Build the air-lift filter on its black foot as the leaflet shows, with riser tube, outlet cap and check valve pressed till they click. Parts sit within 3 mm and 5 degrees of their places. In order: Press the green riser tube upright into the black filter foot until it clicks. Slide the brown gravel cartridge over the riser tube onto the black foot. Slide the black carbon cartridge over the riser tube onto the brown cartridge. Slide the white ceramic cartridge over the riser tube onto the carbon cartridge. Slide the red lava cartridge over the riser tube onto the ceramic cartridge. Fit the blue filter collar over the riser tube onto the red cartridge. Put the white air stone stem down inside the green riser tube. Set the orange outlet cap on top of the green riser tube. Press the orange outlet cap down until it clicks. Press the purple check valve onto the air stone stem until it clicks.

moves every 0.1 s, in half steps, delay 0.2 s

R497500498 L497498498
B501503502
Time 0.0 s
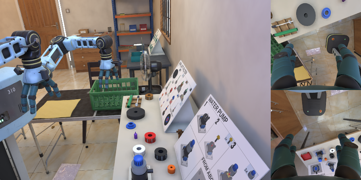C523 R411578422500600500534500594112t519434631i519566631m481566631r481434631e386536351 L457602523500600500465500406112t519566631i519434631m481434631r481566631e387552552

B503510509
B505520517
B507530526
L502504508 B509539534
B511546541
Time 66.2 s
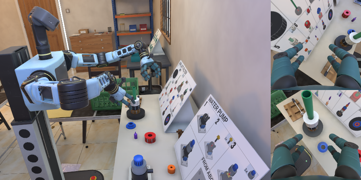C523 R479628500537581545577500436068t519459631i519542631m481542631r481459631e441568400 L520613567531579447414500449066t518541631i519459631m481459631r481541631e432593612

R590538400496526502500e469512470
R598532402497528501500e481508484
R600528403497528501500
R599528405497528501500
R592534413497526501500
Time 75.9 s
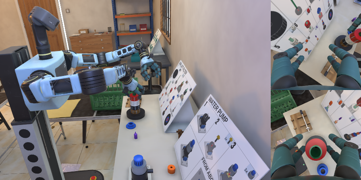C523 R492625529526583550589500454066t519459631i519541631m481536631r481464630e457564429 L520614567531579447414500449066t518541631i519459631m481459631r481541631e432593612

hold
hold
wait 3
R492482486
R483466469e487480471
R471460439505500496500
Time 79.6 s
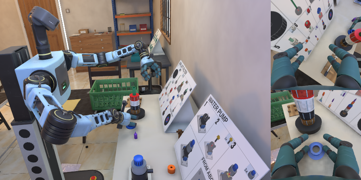C523 R485650498538556574589500454036t519474631i519526631m481526631r481474631e433588394 L520614567531579447414500449066t518541631i519459631m481459631r481541631e432593612

Rt500509497i500486495m500486495r500514495
Rt500513495i500479492m500478492r500522492
Rt500510497i500484494m500480493r500520493
Rt500494503i500509504m500499501r500501501
R498498499i500515506
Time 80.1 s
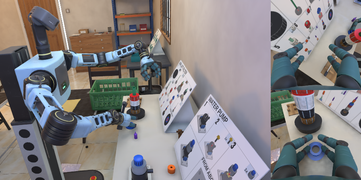C523 R485651498538556574589500454002t519489627i519506625m481521631r481478630e433589394 L520613567531579447414500449066t518541631i519459631m481459631r481541631e432593612

R498484499r500502501
R500468500r500504500
R499458502t500499500m500497499
R499456502i500501500m500496499r500505499
R497468501
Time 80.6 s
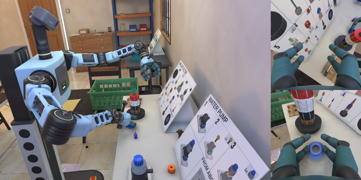C523 R485649498538556574589500454025t519479631i519521631m481523632r481477632e433588394 L520613567531579447414500449066t518541631i519459631m481459631r481541631e432593612

hold
Rm500495498r500505498
Rr500506498
Rm500494498
hold
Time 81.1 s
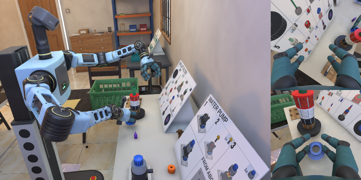C523 R485644498538556574589500454026t519479631i519521631m481523632r481477632e433585393 L520613567531579447414500449066t518541631i519459631m481459631r481541631e432593612

R497494501m500493498r500506498
R498474503500502500500e504482500
R502448508m500493498r500507498
R507414516500504500500m500493498
R510388522497506501500m500492498
R512372530497506501500
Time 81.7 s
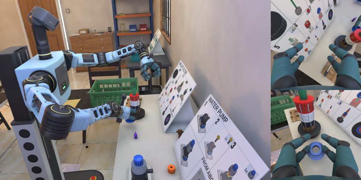C523 R486637499539556573588500453026t519479631i519521631m481523631r481477631e434581393 L520613567531579447414500449066t518541631i519459631m481459631r481541631e432593612

R514366536497508501500r500508498
R514366543497508501500m500491498e530438529
R515368550499508502500e535436539
R514378568500510500500r500509498e547436555
R511396585500510500500m500491498
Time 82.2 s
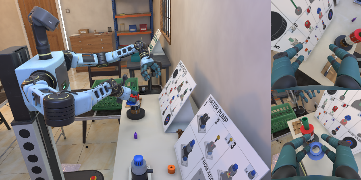C523 R489612506542558570586500448026t519479631i519521631m481522631r481477631e438570397 L520613567531579447414500449066t518541631i519459631m481459631r481541631e432593612

R509430604503510499500
R506466610504508498500m500490498
R503504587504506498500r500510497
R500526556504504498500
R498526524
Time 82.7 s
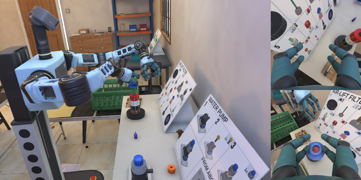C523 R492600524546557568582500443026t519479631i519521631m481522631r481477631e450563412 L520614567531579447414500449066t518541631i519459631m481459631r481541631e432593612

R496518507m500489497r500511497
hold
hold
hold
Rr500512497
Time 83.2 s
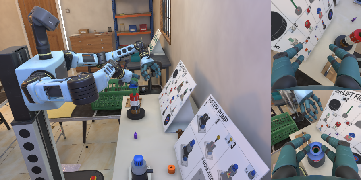C523 R492603527547556568582500443026t519479631i519521631m481522632r481478631e452566415 L520613567531579447414500449066t518541631i519459631m481459631r481541631e432593612

Rm500488496
R498500499
R501504498
R501508498m500488496e501496505
R501510498r500513496e501498505
R498508499
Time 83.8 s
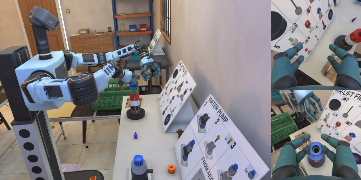C523 R492604527547556568582501443026t519479631i519521631m481522631r481478632e452566415 L520613567531579447414500449066t518541631i519459631m481459631r481541631e432593612

R498508499m500488496
R498508499r500514496
R498510499
R498510499
Rm500487496r500514495
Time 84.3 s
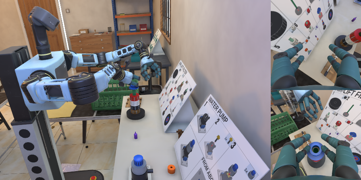C523 R492605528547556568582500443026t519479631i519521631m481522631r481478631e452566415 L520613567531579447414500449066t518541631i519459631m481459631r481541631e432593612

hold
Rr500515495
R497500498
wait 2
Rm500486496
Rr500515495
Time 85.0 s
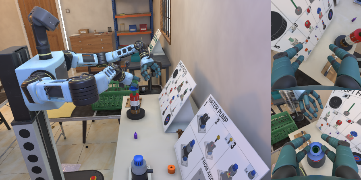C523 R492607528547556568582500443026t519479631i519521631m481522631r481478631e452567415 L520613567531579447414500449066t518541631i519459631m481459631r481541631e432593612

hold
R498500496
Rr500516495
hold
Rm500485496
R498498499
Rm500485495
hold
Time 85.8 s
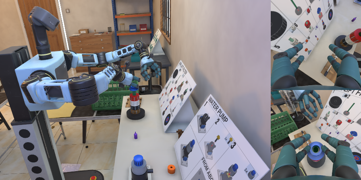C523 R492607527547556568582500443026t519479631i519521631m481522631r481478631e452567415 L520613567531579447414500449066t518541631i519459631m481459631r481541631e432593612

Rm500484495
R498500499
R498512499r500517495
R498528499
R497542498
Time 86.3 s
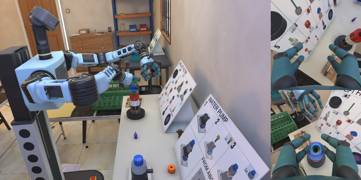C523 R492607527547556568582500443026t519479631i519521631m481522631r481478631e452567415 L520613567531579447414500449066t518541631i519459631m481459631r481541631e432593612

R497546498
R496542500m500484494r500517494
R497532501t500495500i500504500m500488495r500513495
Rt500490500i500509500m500494496r500506496
R498510499m500496497r500505497
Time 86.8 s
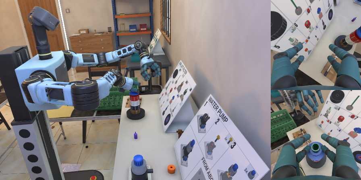C523 R492615527547556568582500443028t519478631i519522631m481522631r481478631e453572415 L520613567531579447414500449066t518541631i519459631m481459631r481541631e432593612

Rt500495500i500506500m500497497r500503497
Rm500498498r500502498
Rm500499499r500501499
Rm500501500r500499500
Rm500502501r500498500
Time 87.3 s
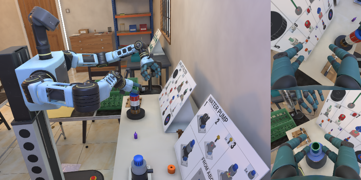C523 R492616528547556568582500443045t519469631i519530631m481523629r481477629e453573416 L520614567531579447414500449066t518541631i519459631m481459631r481541631e432593612

Rm500503501r500497501
Rm500505502r500496501
Rm500505502r500495502
Rm500504501
Rr500497501
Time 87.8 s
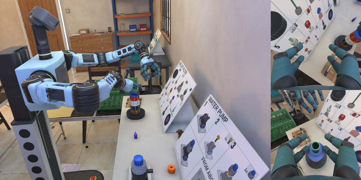C523 R492616527547556568582500443045t519469631i519530631m481527630r481473630e453573416 L520613567531579447414500449066t518541631i519459631m481459631r481541631e432593612

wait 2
R486484480 L484512488500508500500t500490500i500511500m500511500r500489500
R476468461500502500500e477478464 L467526476502518501500t500488500i500512500m500512500r500488500
R476452430498512499500e462472441 L445546459505530503500t500488500i500512500m500512500r500488500
R486446404497522501500t500501500i500498500m500498500r500502500e450468431 L429558447508540502500t500488500i500512500m500512500r500488500e486532501
R512462387496532502500t500505499i500493499m500493499r500508499e445482431 L421566440508544502500t500488500i500512500m500512500r500488500
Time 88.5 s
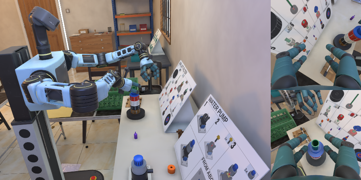C523 R490613523548556567581500441045t519469631i519530631m481530631r481470631e450571411 L517617565527579446410500456045t518530631i519469631m481469631r481531631e430595612

R537484380495538504500t500501500i500499500m500499500r500502500e447494437 L420570439506548501500t500497499i500505499m500505499r500495499
R558510381494540506500r500499500e452504444 L422568443505550503500t500488496i500518494m500518494r500482494
R569526381494540506500t500499500e457512454 L425566445503550502500t500496499i500504499m500504499r500495499
R573536383494540506500e465514466 L430566450503548502500t500489497i500515495m500515495r500484495
R573540383494540506500e469516470 L435568453502546501500t500504501i500495502m500496502r500504502
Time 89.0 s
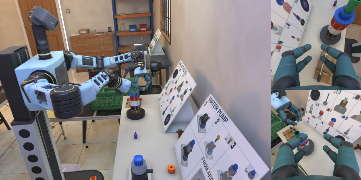C523 R495609503560559555567500426041t519471631i519528631m481528631r481473631e442569400 L503629555511582444402501482016t518517629i519484629m481484629r481516629e427600613

R569544381494540506500e471518474 L448564465502536501500t500496500i500507499m500507499r500493499
R568544380496540507500e474516478 L463554476500526500500t500505502i500493503m500493503r500508503
R563544379496540507500e474516478 L479538488
R557544378496540507500e476514481
R552544375496540507500e477510484 Li500497501
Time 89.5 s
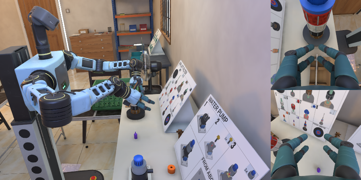C523 R511619477569563534544501410041t519471631i519529631m481529631r481471631e433573393 L492642547496583444400501509015t518516630i519485630m481485630r481515630e426606611

R546542372496540507500
R540542371496542507500
R537540369498542508500
R531542367499542506500
R529542366499540506500
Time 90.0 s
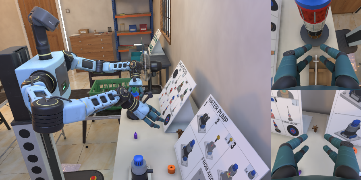C523 R519626454572567516521501402041t519471631i519529631m481529631r481471631e429575390 L491643547495583444400501509019t518518631i519482631m481482631r481518631e426607611

R526544367499540506500
R523546368499540506500e491508495
R522550374499538506500e498506499
R520554382500536504500e503506502
R517552406498528503500
